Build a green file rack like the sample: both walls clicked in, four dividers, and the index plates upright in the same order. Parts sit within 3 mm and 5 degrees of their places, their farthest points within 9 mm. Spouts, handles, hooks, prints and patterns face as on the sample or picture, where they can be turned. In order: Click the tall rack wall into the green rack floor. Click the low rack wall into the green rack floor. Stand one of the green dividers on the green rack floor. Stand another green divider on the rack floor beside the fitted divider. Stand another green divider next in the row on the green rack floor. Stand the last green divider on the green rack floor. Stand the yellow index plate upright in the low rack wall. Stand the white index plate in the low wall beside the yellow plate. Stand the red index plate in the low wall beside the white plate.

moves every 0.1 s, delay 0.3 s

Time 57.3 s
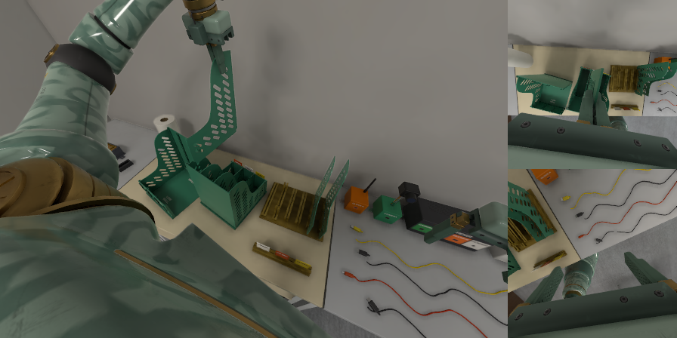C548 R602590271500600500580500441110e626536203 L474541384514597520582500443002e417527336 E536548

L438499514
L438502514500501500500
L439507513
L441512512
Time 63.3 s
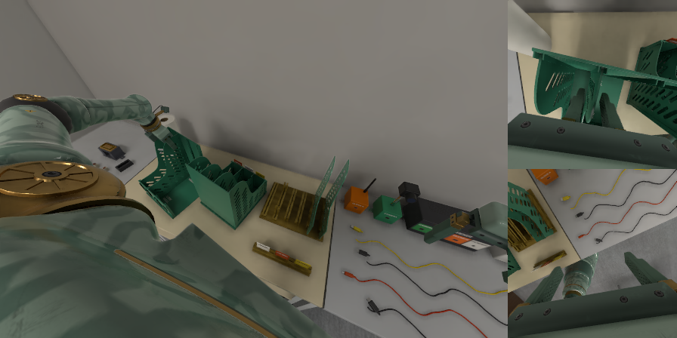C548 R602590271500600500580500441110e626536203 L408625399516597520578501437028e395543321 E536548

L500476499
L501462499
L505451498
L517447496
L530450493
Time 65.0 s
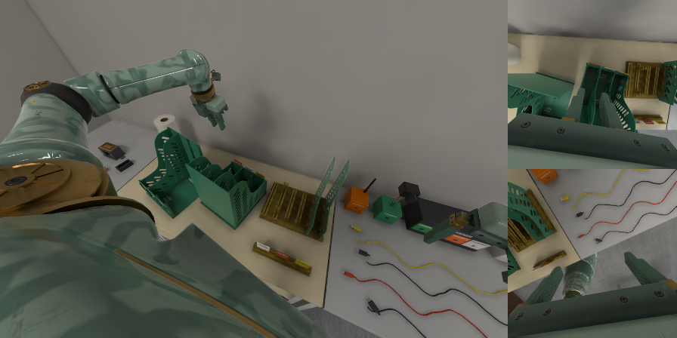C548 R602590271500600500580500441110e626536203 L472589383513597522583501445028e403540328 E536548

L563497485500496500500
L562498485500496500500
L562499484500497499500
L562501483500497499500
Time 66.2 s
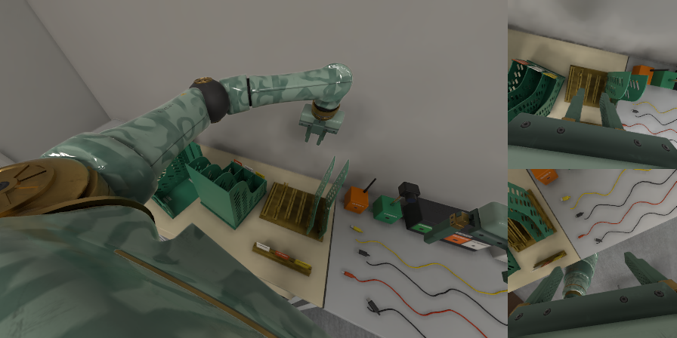C548 R602590271500600500580500441110e626536203 L555591362509597524591502459028e474543341 E536548

L520531496
L508524499501500499500
L501514501
L499504501
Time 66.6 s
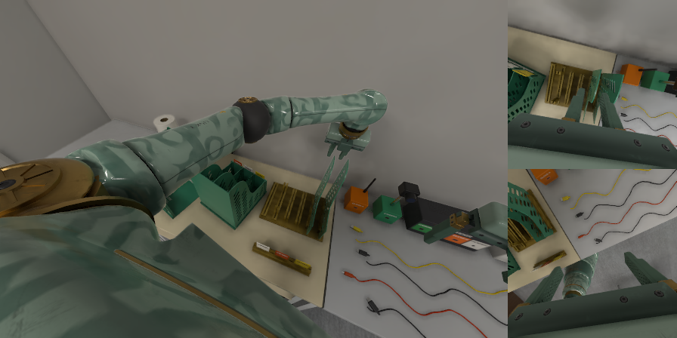C548 R602590271500600500580500441110e626536203 L574604357508597524592502460028e497548329 E536548

hold
hold
hold
hold
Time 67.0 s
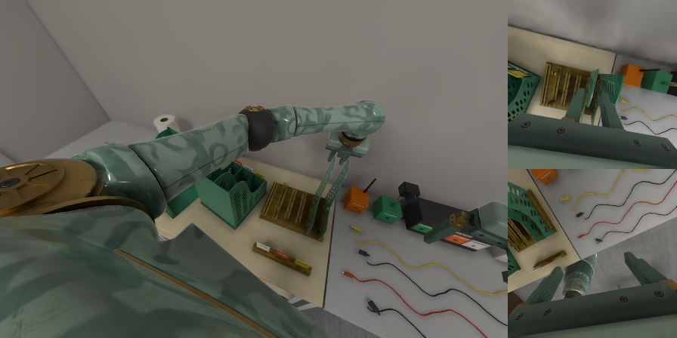C548 R602590271500600500580500441110e626536203 L575608357509597525592501460028e500551326 E536548

L499500501
hold
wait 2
L499507500
L499516501
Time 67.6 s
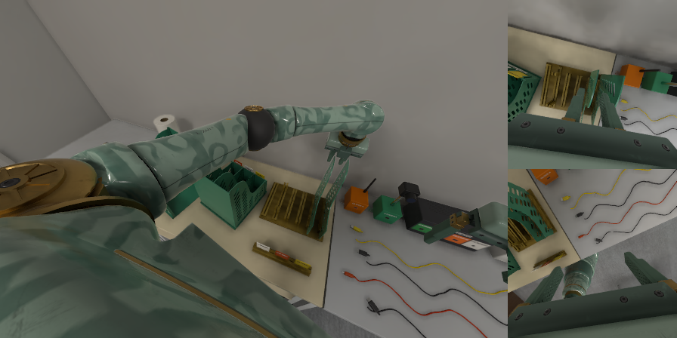C548 R602590271500600500580500441110e626536203 L575609358509597525592501460028e499551326 E536548

L500523500
L500525500
L500523499
L499517500
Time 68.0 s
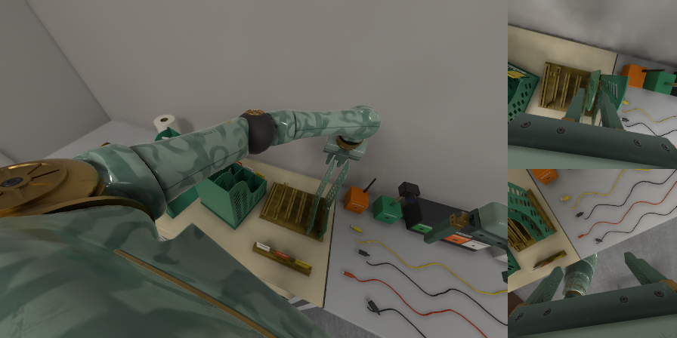C548 R602590271500600500580500441110e626536203 L575613358509597524592501460028e500553326 E536548

L499509500
hold
L500499499
L500499499500500500472
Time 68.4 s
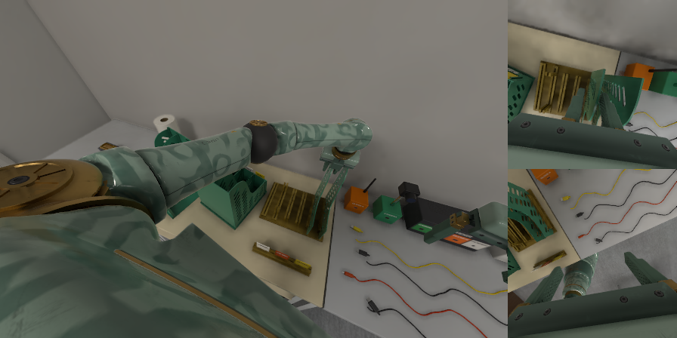C548 R602590271500600500580500441110e626536203 L575622358509597524592501460028e501558323 E536548

hold
hold
hold
L499498500
L499493500
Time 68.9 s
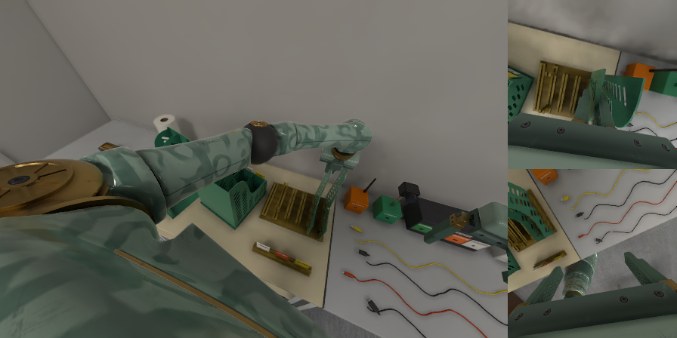C548 R602590271500600500580500441110e626536203 L575623358509597524592501460002e501558322 E536548

L500486500
L500479500e497486506
L499475499e496486508
L499478500e497490505
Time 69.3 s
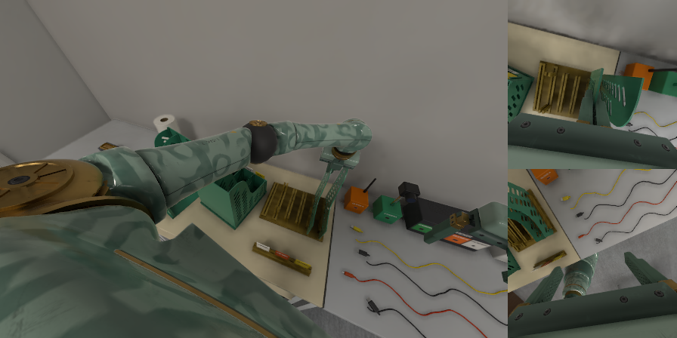C548 R602590271500600500580500441110e626536203 L575622358510597524592501460002e501558323 E536548

L500484500
L500491499
hold
hold
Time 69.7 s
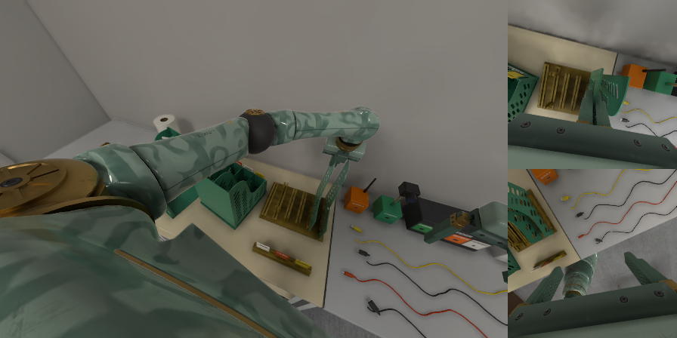C548 R602590271500600500580500441110e626536203 L575612358509596525592501460002e500552326 E536548

L499490500
L498478500
L494464501
L489454502
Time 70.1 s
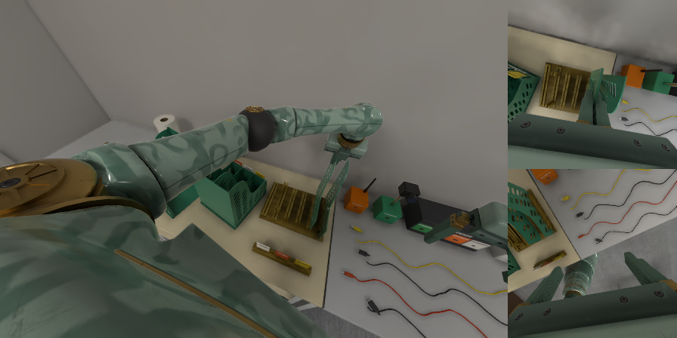C548 R602590271500600500580500441110e626536203 L575610358509597525592501460002e500552326 E536548

L482448503
L474446505
L466449507
L460453508499501500500e462474518
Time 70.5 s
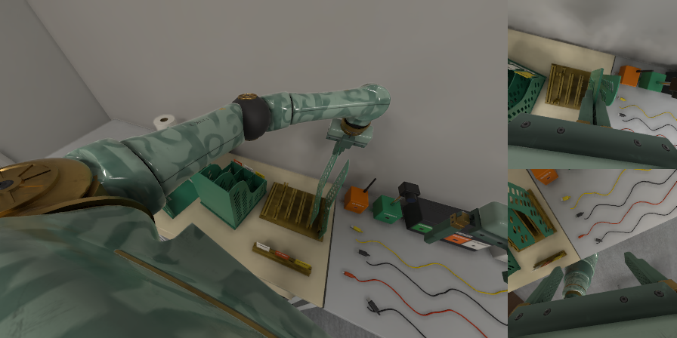C548 R602590271500600500580500441110e626536203 L572596359509596525592501460002e496545330 E536548

L455457509499502500500e458474517
L451461509500502500500
L449466510500502500500
L447467511499503500500
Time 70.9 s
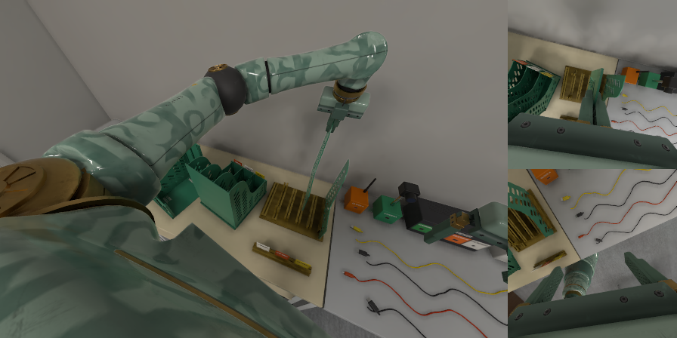C548 R602590271499600500580500441110e626536203 L558574362510597524591501459002e482534338 E536548

L444473511499503501500
L442476512500503500500
L442479512500503500500
L442481511499504500500
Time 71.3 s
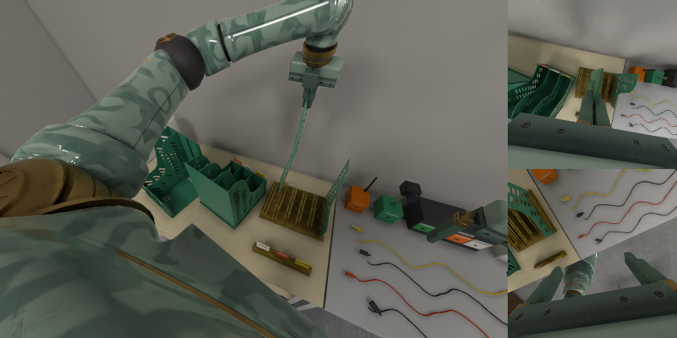C548 R602588271500600500580500441110e626535203 L536557366511597524590501456002e461524343 E536548

L441483511499504500500
L440485511499504501500
L440485511500504501500
L439486511500503500500
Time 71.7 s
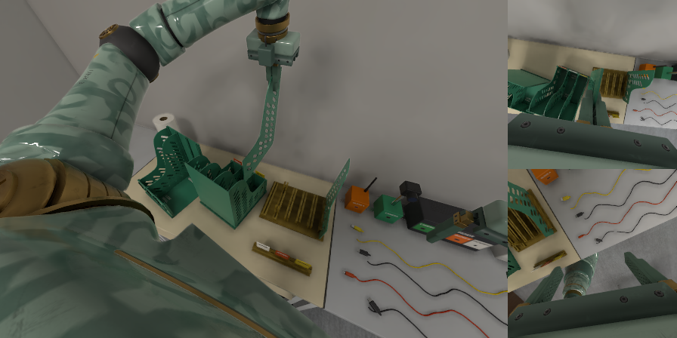C548 R602588271500600500580500441110e626535203 L511548371512597523587500451002e439522342 E536548

L439488510499503500500
L439490509499504500500
L439492509500504500500
L438493510500503500500
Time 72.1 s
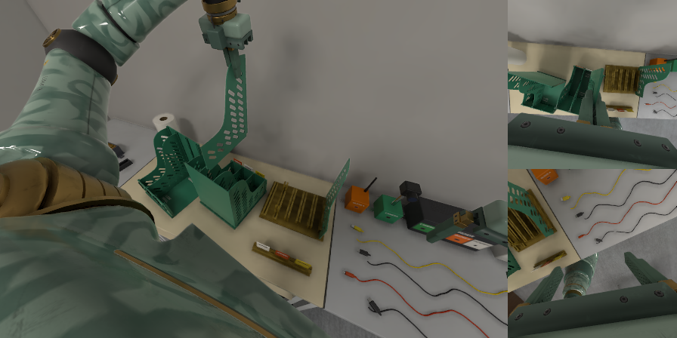C548 R602588271500600500580500441110e626535203 L485541377513597522584501446002e420523337 E536548

L438495510500503500500
L438499510500503500500
L439505509500502500500
L441512509500502500500e479506483
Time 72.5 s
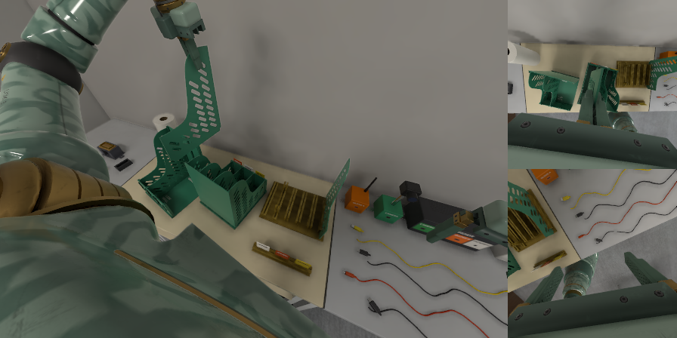C548 R602588271500600500580500441110e626535203 L459538381515597521581500441002e406525329 E536548

L451522508
L463529506
L479528503
L491520501
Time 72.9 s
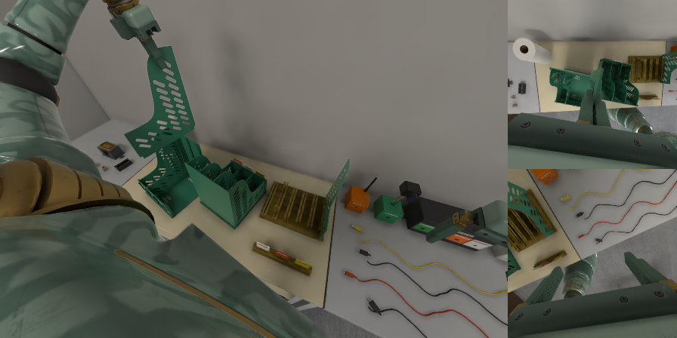C548 R602589271500600500580500441110e626535203 L432541386516597520578499438002e397530322 E536548

L498510500
L500503499
hold
hold
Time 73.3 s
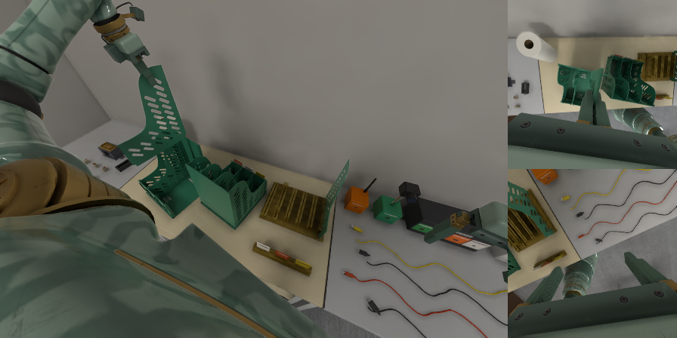C548 R602590271500600500580500441110e626536203 L422553388516597520578500438002e391533316 E536548

hold
L500499500
L500501499500500501500
L500504498
L499506498
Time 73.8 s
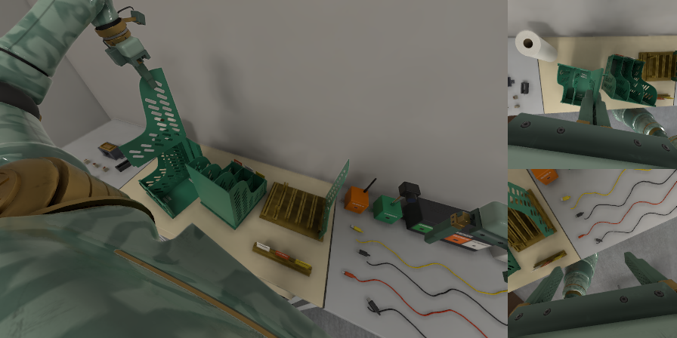C548 R602590271500600500580500441110e626536203 L422554388516597520578500438002e391533316 E536548

L499507498
L500508499
L500508499
L500511499
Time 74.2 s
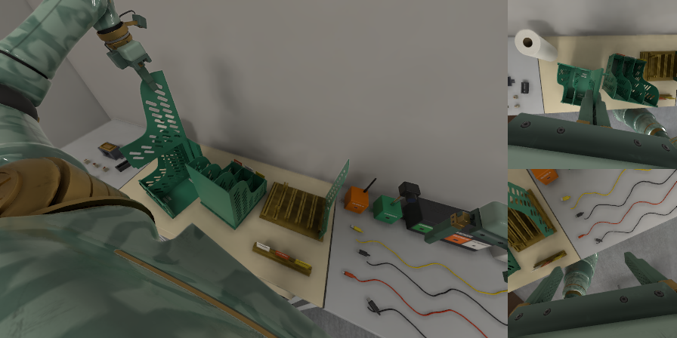C548 R602590271500600500580500441110e626536203 L421556388515597520578500438002e390534315 E536548

L500516499
L499524499
L499532499
L500539500
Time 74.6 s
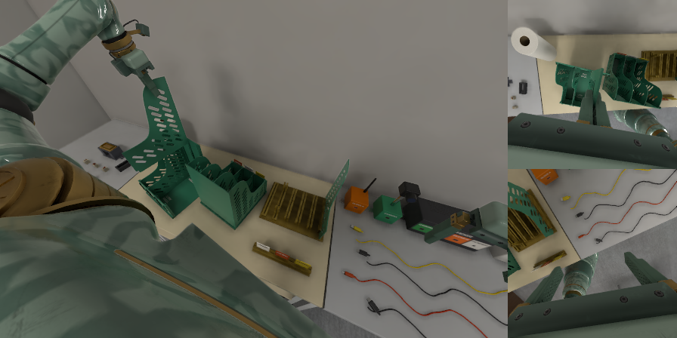C548 R602590271500600500580500441110e626536203 L421561388515597520578500438002e389534314 E536548

L500544500
L499547499
L499547499
L499541499
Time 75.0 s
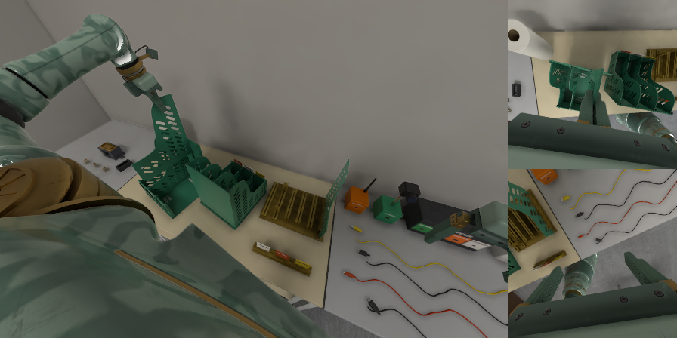C548 R602590271500600500580500441110e626536203 L421577388516597520578500438002e387536311 E536548

L500530499
L500518499
hold
hold
